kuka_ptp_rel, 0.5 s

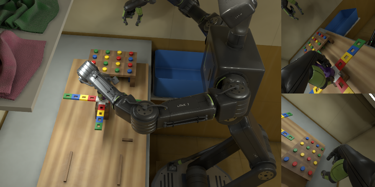R joints 50 71 -16 121 73 -98 35, 420 -355 278, 0 0 -100, 100 0 0, 21, tips 15 21 125, 15 72 125, 6 43 74, -10 40 66, -21 39 59. L joints 84 19 -82 67 115 -76 -63, 517 8 140, 0 2 -100, 29 96 2, 28, tips 14 -25 124, 21 -67 125, 4 -69 125, -12 -63 121, -28 -65 109. Torso joints 432. Base. Camera 388 1103 1161, -2 -74 -67, -100 -3 6

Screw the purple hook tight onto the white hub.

R: PTP_REL {A1 -0.98, A2 0.40, A3 0.25, A4 0.07, A5 -0.07, A6 0.81, A7 -0.08}
L: PTP_REL {A1 8.71, A2 8.62, A3 -14.66, A4 24.35, A5 -25.43, A6 25.45, A7 65.01}
L: GRIP(42.4)
L: SET_thumb({thumb_x 0.4, thumb_y 6.0, thumb_z 0.2})
L: SET_index({index_x 0.1, index_y -6.2, index_z 0.0})
L: SET_middle({middle_x -0.1, middle_y -4.4, middle_z 0.0})
L: SET_ring({ring_x 0.0, ring_y -9.9, ring_z 0.0})
L: SET_little({little_x -0.3, little_y -9.7, little_z 0.2})
SET_torso({t1 2.7})
